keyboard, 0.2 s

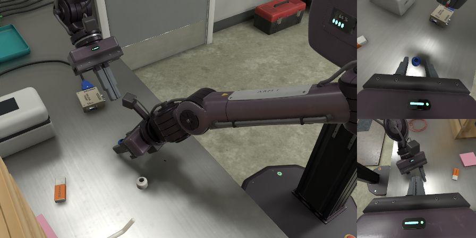R -148 507 592, 42 71 -57, -80 0 -59, 1. L -134 634 560, -60 71 37, 52 0 85, 42. Camera 653, 0 70 71, 100 0 0

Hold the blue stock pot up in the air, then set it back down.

R> x1
